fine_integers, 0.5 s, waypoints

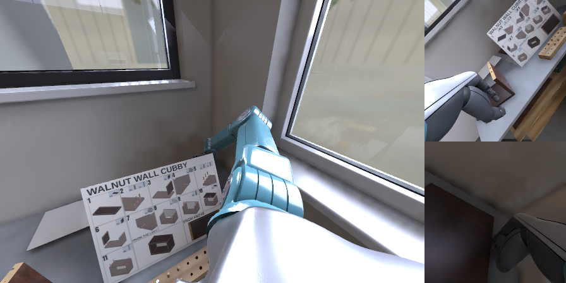R 293 -743 795, -7 6 -100, 32 -95 -8, 0, tips 21 44 80, 17 51 125, 6 44 74. L 449 122 995, -1 0 -100, -54 84 1, 7, tips 15 -31 124, 16 -63 126, 7 -44 75. Base. Head -75 29. Camera 103 -88 1360, 22 -85 -49, -97 -26 0
29305,-74347,79534,-30250,-4955,977,0,2073,4397,8023,1672,5052,12535,600,4354,7413,44941,12244,99539,8729,-30068,-81,692,1522,-3113,12444,1554,-6259,12560,655,-4352,7451,0,0,0,-13127,5068

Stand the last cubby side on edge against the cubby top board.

30017,-73760,79515,-30465,-4982,453,0,2072,4408,8003,1686,4770,12411,603,4318,7429,44945,12259,99535,8729,-30067,-78,680,1536,-3125,12444,1498,-6336,12592,650,-4348,7456,6,20,1,-13124,5070
